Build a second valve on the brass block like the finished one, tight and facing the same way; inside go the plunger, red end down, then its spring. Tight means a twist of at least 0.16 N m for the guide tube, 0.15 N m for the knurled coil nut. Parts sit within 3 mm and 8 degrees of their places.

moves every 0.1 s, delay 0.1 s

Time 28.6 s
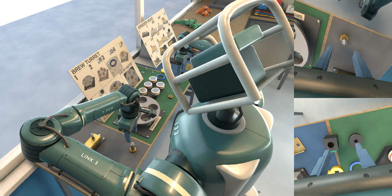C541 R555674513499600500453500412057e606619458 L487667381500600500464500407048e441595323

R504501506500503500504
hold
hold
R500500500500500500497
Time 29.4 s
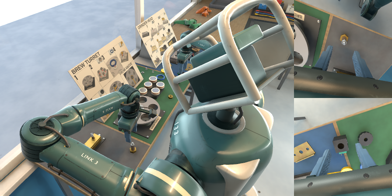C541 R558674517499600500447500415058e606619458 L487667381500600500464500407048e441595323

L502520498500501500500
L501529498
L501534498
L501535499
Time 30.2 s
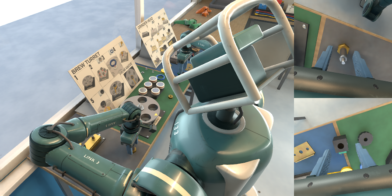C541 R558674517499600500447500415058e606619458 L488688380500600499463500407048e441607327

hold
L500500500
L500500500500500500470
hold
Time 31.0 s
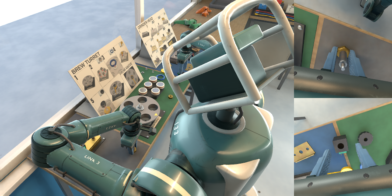C541 R558674517499600500447500415058e606619458 L487690380500600500463500407027e441608327

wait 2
L495489501500496500500
L487479503500489500500
L472473505500476500500
L459473508500465500500e494485479
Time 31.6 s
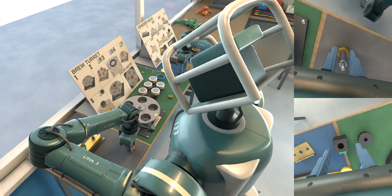C541 R558674517499600500447500415058e606619458 L485686380500600500470500405026e440606325

L452473509500460499500e495485479
L451474510500458500500
L451474509500458500500
L452474509500459500500
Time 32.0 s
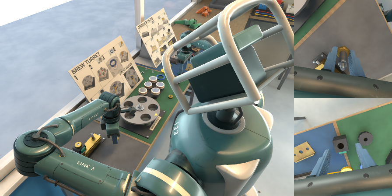C541 R558674517499600500447500415058e606619458 L466675384500600500524499403026e438600317

L453476509500460500500
L457480509500464501500
L472495506500476501500
L488509502500490500500
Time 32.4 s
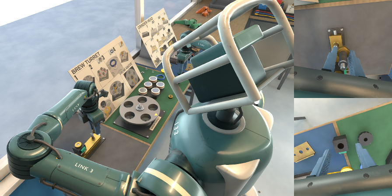C541 R558674517499600500447500415058e606619458 L447666388501600499573499432026e438597315

L498512500500498500500
L500505500
hold
hold
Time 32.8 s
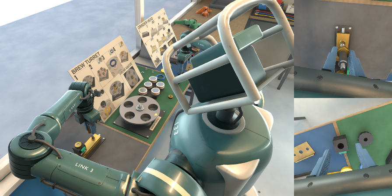C541 R558674517499600500447500415058e606619458 L444668389500600499579499439026e438599315

L500501500
L500502500
L499503500
L499504500
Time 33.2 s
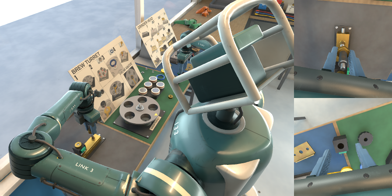C541 R558674517499600500447500415058e606619458 L444669389500600499579499439026e438599315

L500505500
L500505500
L500504501
L500504501
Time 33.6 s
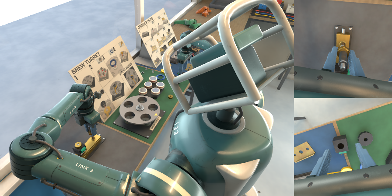C541 R558674517499600500447500415058e606619458 L444671389500600499579499439026e437600315

L500504500
L500505500
L500505500
L500505500
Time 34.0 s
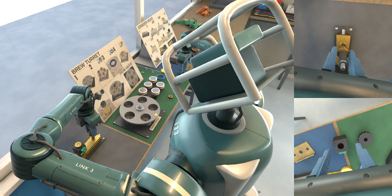C541 R558674517499600500447500415058e606619458 L444673389500600499579499439026e437601316

L500505500
L500505500
L500505500
L500505500
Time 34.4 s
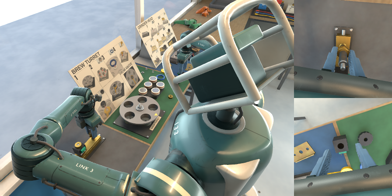C541 R558674517499600500447500415058e606619458 L444675389500600499579499439026e437602316

L500505500
L500505500
L500505500
L500505500
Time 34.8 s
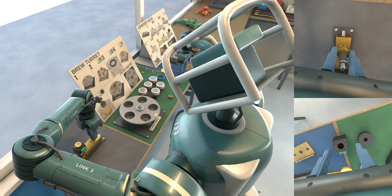C541 R558674517499600500447500415058e606619458 L444677389500600499579499439026e437603316

L500505500
L500505501
L500505501
L500505500
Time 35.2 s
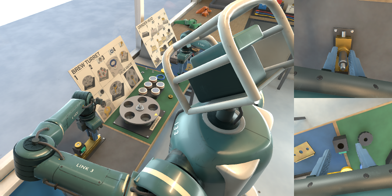C541 R558674517499600500447500415058e606619458 L444679389500600499579499439026e437604317

L500505500
L500504500
L500500500500500500500
hold
hold
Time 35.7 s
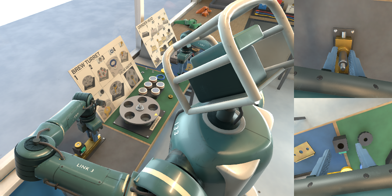C541 R558674517499600500447500415058e606619458 L444681389500600499579499439026e437605317

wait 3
L500500501500503500500
L500500501500522500500
L500500501500543500500
L500500500500553500500
